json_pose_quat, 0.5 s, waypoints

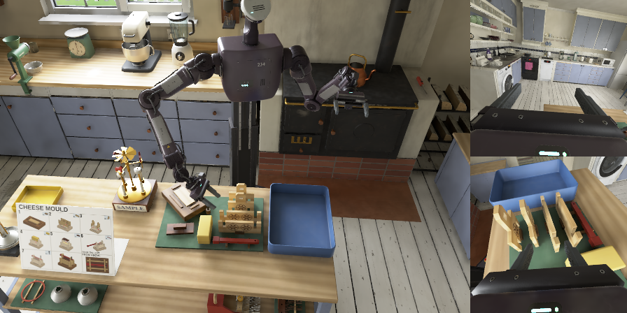R 490 -228 122, 30 68 -67, 91 -40 0, 64. L 468 370 527, 95 -30 -7, -30 -95 4, 110. Base. Camera 1654 -300 1409, -75 11 -66, 16 99 -2
{"right": {"position": [0.490, -0.228, 0.122], "rotation": [0.222, -0.765, -0.499, -0.342], "gripper": 0.064}, "left": {"position": [0.468, 0.370, 0.527], "rotation": [0.115, 0.725, -0.097, 0.672], "gripper": 0.110}, "base": [0.000, 0.000, 0.000]}

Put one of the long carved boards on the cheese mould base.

{"right": {"position": [0.529, -0.179, 0.120], "rotation": [0.253, -0.714, -0.570, -0.317]}, "left": {"rotation": [0.115, 0.724, -0.098, 0.673]}}
